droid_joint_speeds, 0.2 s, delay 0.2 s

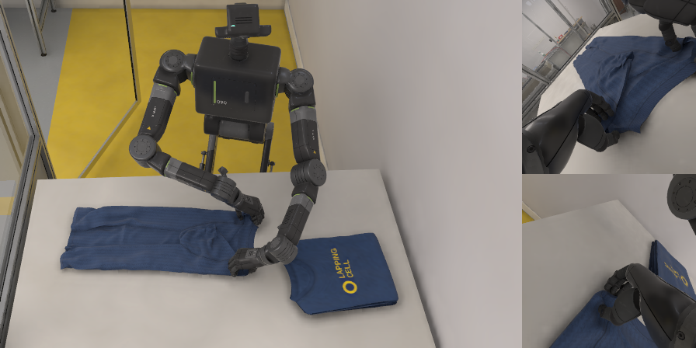R joints 67 10 -85 85 88 -61 -42, 367 114 816, 1 -4 -100, -36 93 -4, 30, tips 15 24 124, 21 69 126, 4 69 125, -13 70 122, -28 72 109. L joints 64 16 -45 39 87 -84 -86, 582 135 817, 0 -6 -100, 10 99 -6, 29, tips 15 -24 124, 22 -69 125, 4 -69 125, -13 -70 122, -28 -71 109. Torso joints 289. Base. Camera 1569 202 2465, -65 -3 -76, -14 99 8

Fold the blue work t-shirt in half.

[0.00, 0.00, 0.00, 0.00, 0.00, 0.00, 0.00, 0.79, 0.000, 0.000, 0.000, 0.000, -0.007, 0.004, 0.000, -0.005, 0.000, 0.000, -0.012, 0.000, -0.001, -0.008, 0.000, 0.00, -0.01, 0.00, -0.02, 0.00, 0.01, -0.02, 0.79, 0.000, 0.000, 0.000, -0.005, 0.004, 0.000, 0.000, 0.000, 0.000, 0.000, 0.008, 0.000, 0.000, 0.008, 0.000, 0.000, 0.000, 0.000, 0.00]
